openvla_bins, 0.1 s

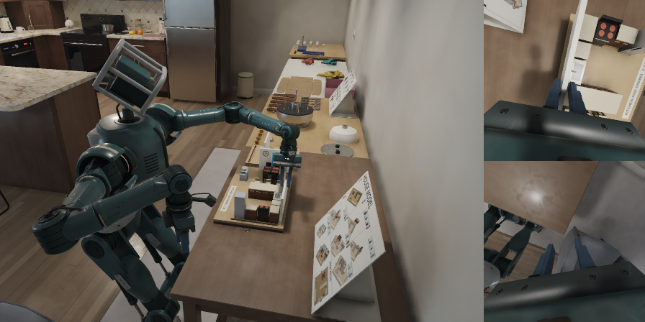R -167 231 1006, -1 89 46, 43 42 -80, 39. L 175 91 1445, -6 98 19, -98 -10 18, 16. Base. Camera 855, 1 -89 -46

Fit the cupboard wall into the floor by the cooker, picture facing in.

128 128 128 128 128 128 90 128 128 128 128 128 128 38 128 128 128
